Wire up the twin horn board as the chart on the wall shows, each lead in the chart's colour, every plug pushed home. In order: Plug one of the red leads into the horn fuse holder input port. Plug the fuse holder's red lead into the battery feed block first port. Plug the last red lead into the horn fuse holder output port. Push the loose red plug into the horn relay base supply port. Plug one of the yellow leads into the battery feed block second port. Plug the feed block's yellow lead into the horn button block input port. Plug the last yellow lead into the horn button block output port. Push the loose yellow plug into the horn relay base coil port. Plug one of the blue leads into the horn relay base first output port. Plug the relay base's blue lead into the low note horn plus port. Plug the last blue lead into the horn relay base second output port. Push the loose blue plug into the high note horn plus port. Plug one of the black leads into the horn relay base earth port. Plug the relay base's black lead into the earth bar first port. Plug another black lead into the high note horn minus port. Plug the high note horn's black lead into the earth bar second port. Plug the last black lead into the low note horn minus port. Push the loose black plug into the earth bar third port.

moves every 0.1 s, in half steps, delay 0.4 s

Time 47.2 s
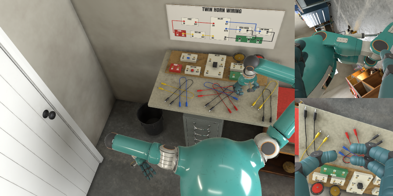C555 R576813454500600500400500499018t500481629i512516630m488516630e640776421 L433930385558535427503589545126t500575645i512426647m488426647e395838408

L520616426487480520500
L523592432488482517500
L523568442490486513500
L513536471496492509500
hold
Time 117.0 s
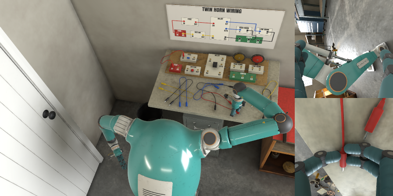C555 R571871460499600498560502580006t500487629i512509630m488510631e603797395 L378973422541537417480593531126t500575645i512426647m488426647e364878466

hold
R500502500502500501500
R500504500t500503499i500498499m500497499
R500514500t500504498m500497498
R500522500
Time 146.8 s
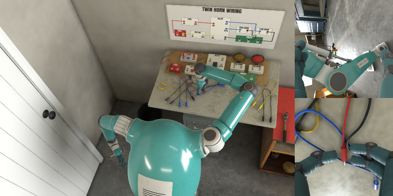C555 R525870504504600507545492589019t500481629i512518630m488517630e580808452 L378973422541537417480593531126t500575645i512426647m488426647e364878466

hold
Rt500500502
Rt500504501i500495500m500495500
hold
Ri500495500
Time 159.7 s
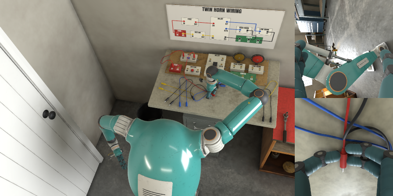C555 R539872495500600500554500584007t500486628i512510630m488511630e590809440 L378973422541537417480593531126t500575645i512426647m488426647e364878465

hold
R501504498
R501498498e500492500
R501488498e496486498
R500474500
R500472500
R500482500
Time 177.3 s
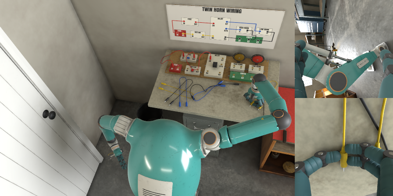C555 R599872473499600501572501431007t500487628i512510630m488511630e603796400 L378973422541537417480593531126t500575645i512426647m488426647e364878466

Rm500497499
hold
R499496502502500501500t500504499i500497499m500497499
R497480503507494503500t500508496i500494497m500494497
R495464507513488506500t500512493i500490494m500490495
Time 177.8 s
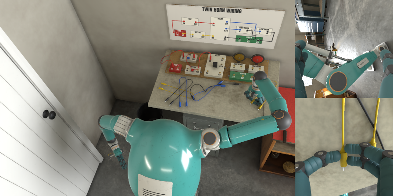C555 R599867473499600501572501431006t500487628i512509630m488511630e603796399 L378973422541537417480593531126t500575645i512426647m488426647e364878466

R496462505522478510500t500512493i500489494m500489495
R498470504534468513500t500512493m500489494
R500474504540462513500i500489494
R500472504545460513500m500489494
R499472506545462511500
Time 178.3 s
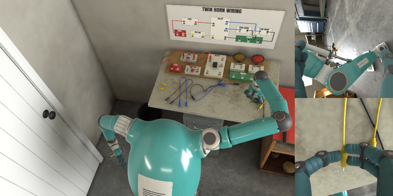C555 R598862475496600508576508436004t500488628i512508630m488510630e603797394 L378973422541537417480593531126t500575645i512426647m488426647e364878466

R501472507547466508500
R501468507549470504500e496532446
R500464509549472502500e494534449
R499458513551476494500e491526455
R499454513548482484500
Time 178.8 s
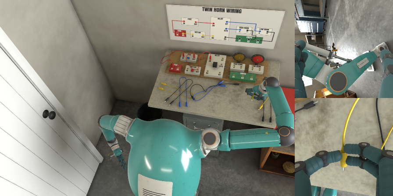C555 R597854477478589540590535474003t500488628i512508630m488510630e603803377 L378973422541537417480593531126t500575645i512426647m488426647e364878466

R498448514543490471500
R495446515536498459500
R494448513526502450500
R495452511519504443500
R496458509514504438500
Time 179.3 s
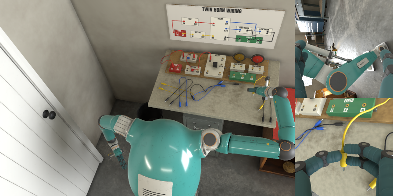C555 R597842480472566570595531509003t500488628i512508630m488510630e601810365 L378973422541537417480593531126t500575645i512426647m488426647e364878466

R494462508510504437500e500494504
R494464508508502436500e503498512
R494464508507498435500
R493466506504496436500
R494468504502494435500
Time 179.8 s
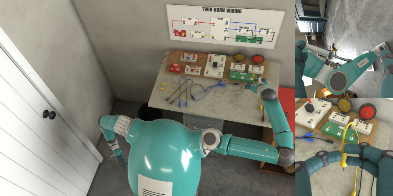C555 R597829483504556582597480510003t500488628i512508630m488510630e599809362 L378973422541537417480593531126t500575645i512426647m488426647e364878466

R492466503503490434500
R492464503503488434500
R488458501502488442500
R486448502502490455500
R479430502501494474500e506496516
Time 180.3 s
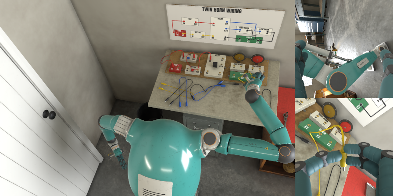C555 R595820485531541586568428510003t500488628i512508630m488510630e600806364 L378973422541537417480593531126t500575645i512426647m488426647e364878466

R474414499e509492528
R472408499e509484534
R473406497
R476408496
R476406496
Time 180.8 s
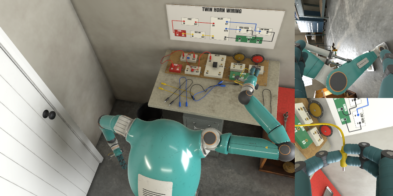C555 R591805486537526589533407513003t500488628i512508630m488510630e601805368 L378973422541537417480593531126t500575645i512426647m488426647e364878466

R477406497
R480404496
R484404497
R488408497
R492420499e492470549
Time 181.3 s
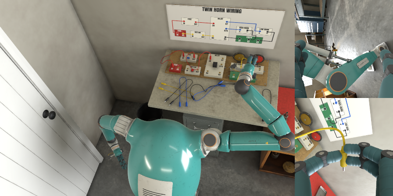C555 R584780484537526589534407514003t500488628i512508630m488510630e602797379 L378973422541537417480593531126t500575645i512426647m488426647e364878466

R496430500e491474546
R499444502e491478535
R500454500e492484527
R501474498
R500492500
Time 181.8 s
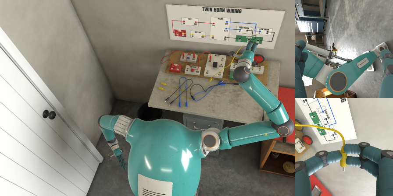C555 R580756483537526589534407514003t500488628i512508630m488510630e600788392 L378973422541537417480593531126t500575645i512426647m488426647e364878466

hold
hold
hold
hold
hold
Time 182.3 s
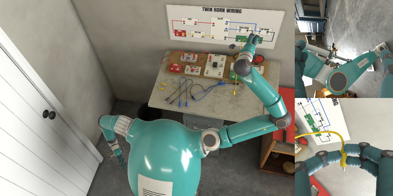C555 R580748483537526589533407514003t500488628i512508630m488510630e599785396 L378973422541537417480593531126t500575645i512426647m488426647e364878466

hold
hold
hold
hold
hold
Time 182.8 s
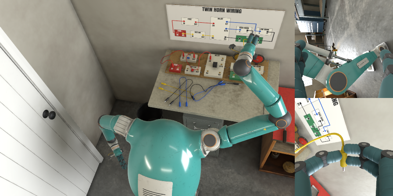C555 R580748483537526589533407513003t500488628i512508630m488510630e599785396 L378973422541537417480593531126t500575645i512426647m488426647e364878466

hold
hold
hold
hold
hold
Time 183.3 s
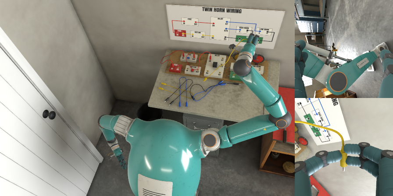C555 R580748483537526589533407513003t500488628i512508630m488510630e599785396 L378973422541537417480593531126t500575645i512426647m488426647e364878466

hold
hold
hold
hold
hold
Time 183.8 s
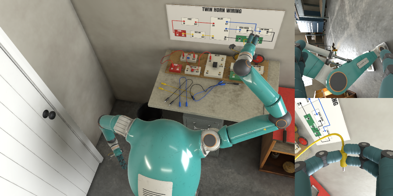C555 R580748483537526589533407513003t500488628i512508630m488510630e599785396 L378973422541537417480593531126t500575645i512426647m488426647e364878466

hold
hold
hold
hold
hold
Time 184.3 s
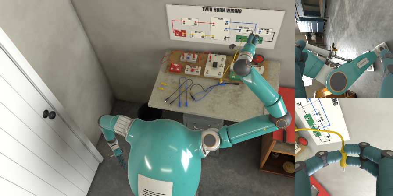C555 R580748483537526589533407513003t500488628i512508630m488510630e599785396 L378973422541537417480593531126t500575645i512426647m488426647e364878466

hold
hold
hold
hold
hold
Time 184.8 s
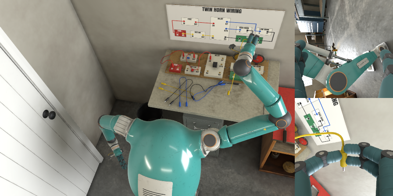C555 R580748483537526589533407513003t500488628i512508630m488510630e599785396 L378973422541537417480593531126t500575645i512426647m488426647e364878466

hold
hold
hold
hold
hold
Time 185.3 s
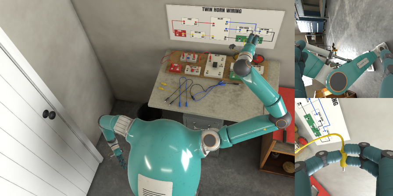C555 R580748483537526589533407513003t500488628i512508630m488510630e599785396 L378973422541537417480593531126t500575645i512426647m488426647e364878466

hold
hold
hold
hold
hold
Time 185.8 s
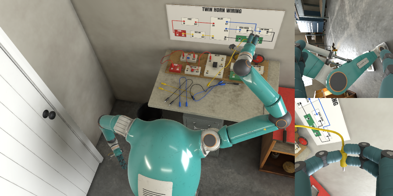C555 R580748483537526589533407513003t500488628i512508630m488510630e599785396 L378973422541537417480593531126t500575645i512426647m488426647e364878466

R463502499499498502500
R426508500498496504500t500510495i500491496m500491496
R402522505495486511500t500509495i500492496m500492496
R401540511494476519500t500508496i500493497
R417566525491476526500m500493497
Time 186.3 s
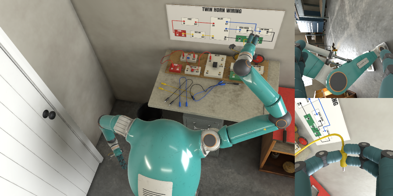C555 R580748483537526589534407513003t500488628i512508630m488510630e598785397 L378973422541537417480593531126t500575645i512426647m488426647e364878466

R433586538490484528500
R443592551492496527500t500507496
R442590557493504525500e491500544
R440586563495512522500e480492565
R438582567497516516500i500494497e469492585
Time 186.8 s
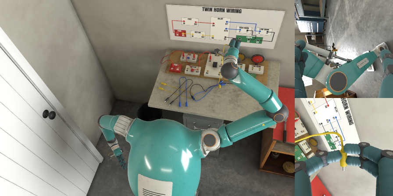C555 R556760487519536592545414524004t500488629i512508631m488510631e597784403 L378973422541537417480593531126t500575645i512426647m488426647e364878466

R437580568499518513500e462496597
R437574568500516511500e453498597
R435572568501512507500m500494497
R434574571502510501500
R434574571503504497500
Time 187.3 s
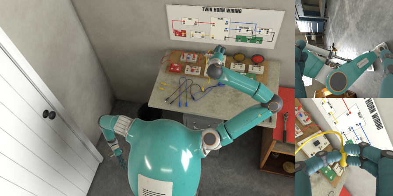C555 R540783503518544588563426524004t500488629i512508631m488510631e591783423 L378973421541537417480593531126t500575645i512426647m488426647e364878466

R432574571506496496500
R433576569508488492500
R435576568507480488500
R435578568508472486500e471540542
R439576565508466486500e482544531
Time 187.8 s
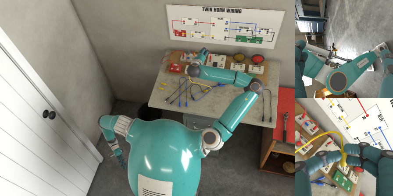C555 R522803522525543587566427517004t500488629i512508631m488510631e576787447 L378973422541537417480593531126t500575645i512426647m488426647e364878466

R442574562509458489500
R447576560511454496500
R456570551507460518500
R465560539500470539500
R475550533492478553500
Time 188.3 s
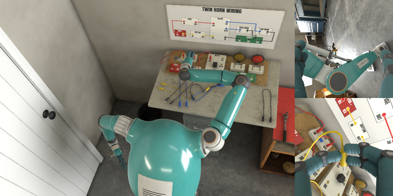C555 R505823540509535593553419525004t500488629i512508631m488510631e569800458 L378973422541537417480593531126t500575645i512426647m488426647e364878466

R481544529487484560500
R483540523481488564500
R485540520476492564500
R488534517473502560500
R493530512474512554500e491552500
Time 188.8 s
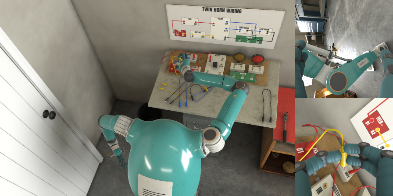C555 R494840552473530591565436540004t500488629i512508631m488510631e573819459 L378973422541537417480593531126t500575645i512426647m488426647e364878466

R495524507478514545500e491544500
R498518505486512533500e492536499
R499512502493506516500
hold
R500500500500500500500
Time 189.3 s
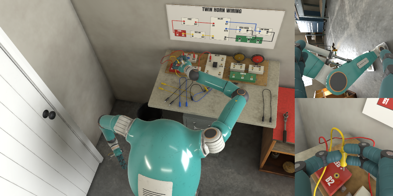C555 R490849557457530585587489548004t500488629i512508631m488510631e572834458 L378973422541537417480593531126t500575645i512426647m488426647e364878466

hold
hold
hold
hold
hold
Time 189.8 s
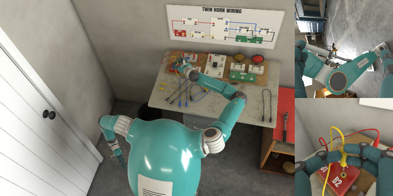C555 R490851557457529585590501544004t500488629i512508631m488510631e572836458 L378973422541537417480593531126t500575645i512426647m488426647e364878466

R502508496
R501516492499500502500t500506497i500495497
R502518496t500505497m500495497
R499516502t500505498i500495498
R498514504i500496498
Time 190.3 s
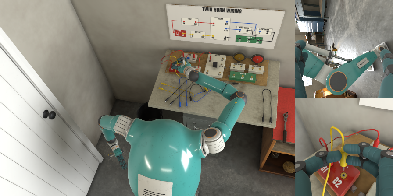C555 R490851557457529586590501544004t500488629i512508631m488510631e572837458 L378973422541537417480593531126t500575645i512426647m488426647e364878466

R497510501
R499506497
R503504493
R504504491
R505504489
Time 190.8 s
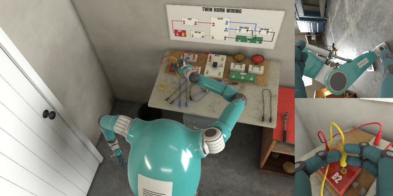C555 R490855557457529585590502544004t500488630i512508631m488510631e572840458 L378973422541537417480593531126t500575645i512426647m488426647e364878466

R505504489m500495498
R505504489
R505504489t500505497
R505504489
hold
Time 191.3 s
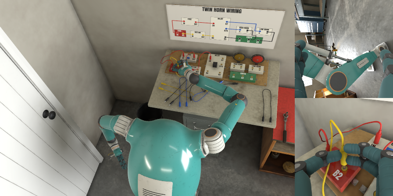C555 R490855555457529586590502544004t500488630i512508631m488510631e573840456 L378973422541537417480593531126t500575645i512426647m488426647e364878466

hold
hold
R500510500t500509494i500493496m500492495
R499516502t500514491i500489494m500488492
R499520502497502501500t500516489i500487492m500485491
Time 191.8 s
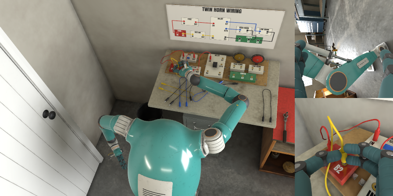C555 R491855553457529586590502544004t500488630i512508631m488510632e574841455 L378973422541537417480593531126t500575645i512426647m488426647e364878466

R499522502t500516488
R500526500t500517488i500486492m500485491
R500530500496500498500
R500528500
R500534500495500498500
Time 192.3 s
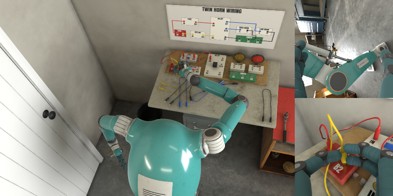C555 R491856553457529586590502544004t500488630i512507631m488510632e574842455 L378973422541537417480593531126t500575645i512426647m488426647e364878466

hold
R500532500
R500520500496500500500
R500508500497500501500
R500506500
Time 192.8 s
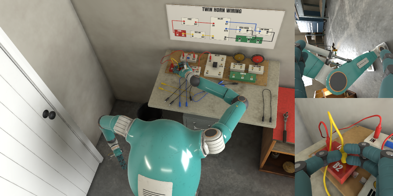C555 R491857553457529586590501544004t500488630i512508631m488510632e574843455 L378973421541537417480593531126t500575645i512426647m488426647e364878465

hold
hold
hold
Rt500511491i500492494m500490493
R500504500t500501497i500502498m500500497
Rt500494500i500509500m500506499
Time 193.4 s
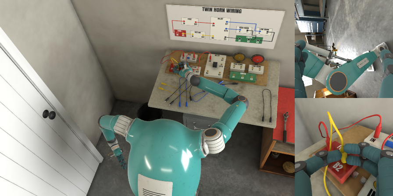C555 R491857553457529585590502544004t500488630i512508631m488510632e574843455 L378973422541537417480593531126t500575645i512426647m488426647e364878466

R500504500t500493500i500510500m500507499
Rt500493500i500510501m500507500
Rt500497500m500503500
Ri500502500
Ri500499500
hold
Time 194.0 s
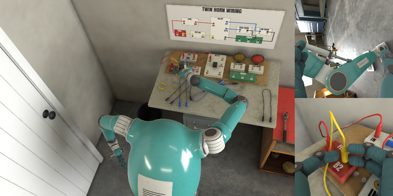C555 R491858553457530585590502544018t500482630i512517630m488517630e574843455 L378973422541537417480593531126t500575645i512426647m488426647e364878466

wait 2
R500498500
R502492496
R504484491
R509474484
R512466477500502500500e521472492
R524464469491506500500
